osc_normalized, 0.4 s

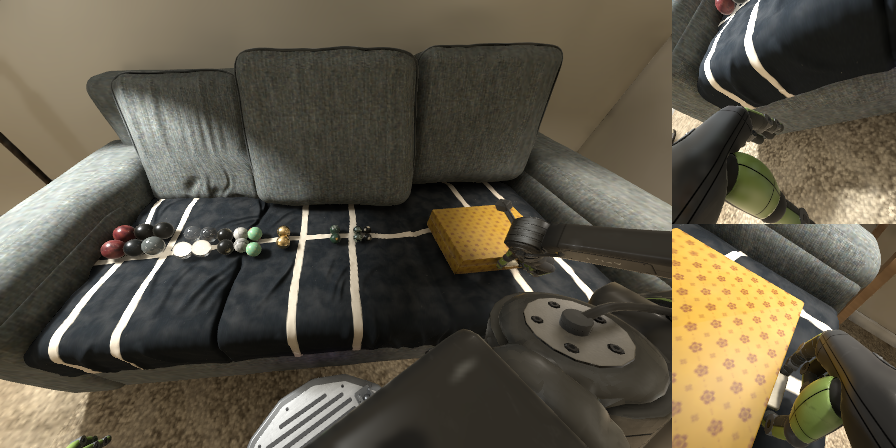R 158 -648 53, 16 -9 -98, -42 -91 2, 27, tips 16 18 124, 16 76 125, 6 44 63, -10 43 56, -22 41 51. L 264 349 -26, 0 0 -100, -100 0 0, 96, tips 15 12 123, 21 -106 124, 4 -106 125, -13 -107 122, -28 -104 102. Base. Head -30 45. Camera 88 -42 579, 61 -35 -71, -50 -87 0

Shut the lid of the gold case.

[-0.011, 0.002, 0.027, 0.000, 0.000, 0.000, 0.16, -0.009, -0.066, 0.000, -0.006, 0.063, 0.000, 0.000, -0.003, 0.045, 0.001, -0.005, 0.039, -0.001, -0.001, 0.028, 0.000, 0.000, 0.000, 0.000, 0.000, 0.000, -1.00, 0.000, 0.000, 0.000, 0.000, 0.000, 0.000, 0.000, 0.000, 0.000, 0.000, 0.000, 0.000, 0.000, 0.000, 0.000, 0.000, 0.000, 0.000, 0.000, 0.000]
